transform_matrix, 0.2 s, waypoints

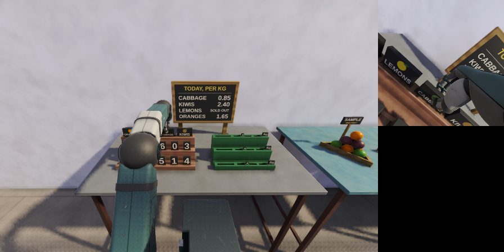R 77 -703 186, 0 -11 -99, 1 -99 11, 11, tips 15 28 124, 24 55 125, 6 53 126. Base. Head -90 28. Camera -60 81 630, 0 -88 -47, -100 0 0
matrix: 1.000 0.008 -0.004 0.077 0.008 -0.994 -0.105 -0.703 -0.005 0.105 -0.994 0.186; gripper: 0.011; thumb: 0.015 0.028 0.124; index: 0.024 0.055 0.125; middle: 0.006 0.053 0.126
base: 0.000 0.000 0.000
head: -1.571 0.490

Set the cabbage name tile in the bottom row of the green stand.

matrix: 1.000 0.010 -0.002 0.077 0.009 -0.994 -0.105 -0.702 -0.003 0.104 -0.995 0.186; gripper: 0.010; thumb: 0.016 0.029 0.124; index: 0.024 0.051 0.125; middle: 0.006 0.055 0.125
